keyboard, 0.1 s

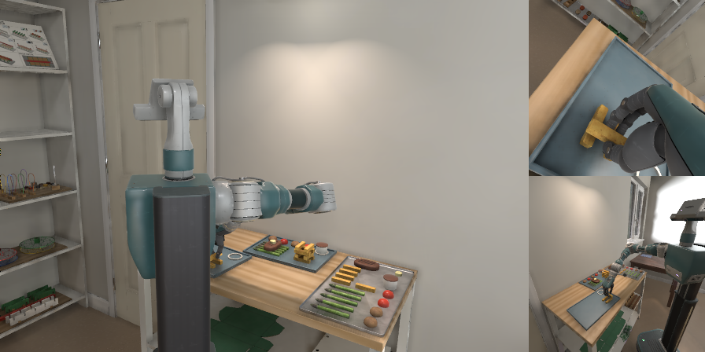R -176 635 1425, -2 100 0, -80 -1 59, 12, tips 16 34 124, 24 61 125, 6 61 125, -10 42 57, -22 41 52. Base. Camera 691, 1 22 98, 100 -3 0

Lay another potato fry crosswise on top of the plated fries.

> f3 x12
